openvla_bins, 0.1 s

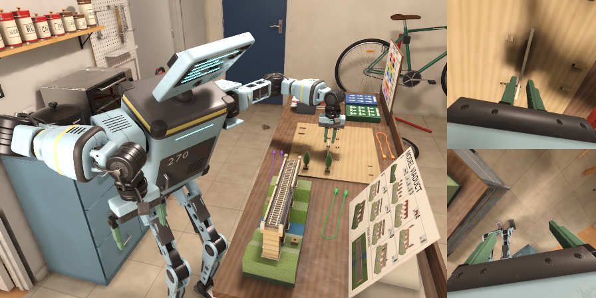R -206 210 829, 5 87 48, -74 36 -57, 110. L 493 -42 1524, 4 87 49, -95 -11 29, 22. Base. Camera 788, -5 -88 -48

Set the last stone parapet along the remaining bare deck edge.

128 128 128 128 128 128 255 129 128 129 128 128 128 50 128 128 128
